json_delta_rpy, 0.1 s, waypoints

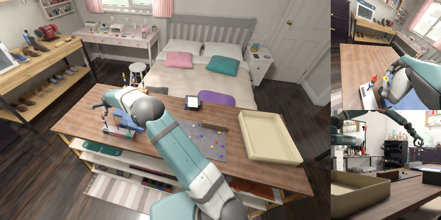R 654 446 1021, -6 25 -97, 97 26 0, 4, tips 18 33 106, 19 58 108, 6 45 63. Base. Head -8 47. Camera -6 163 1677, 69 -10 -72, -14 -99 0

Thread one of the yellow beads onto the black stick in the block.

{"arm": {"position": {"x": 6.0, "y": 15.7, "z": 0.4}, "rotation": {"roll": 0.3, "pitch": -0.4, "yaw": 0.1}, "grip": 0.00, "thumb": {"thumb_x": -0.2, "thumb_y": 4.5, "thumb_z": -2.8}, "index": {"index_x": 0.0, "index_y": -7.0, "index_z": -3.0}, "middle": {"middle_x": 0.0, "middle_y": 0.0, "middle_z": -0.1}}, "base": {"forward": 0.1, "left": -0.1, "turn_left": 0.0}}
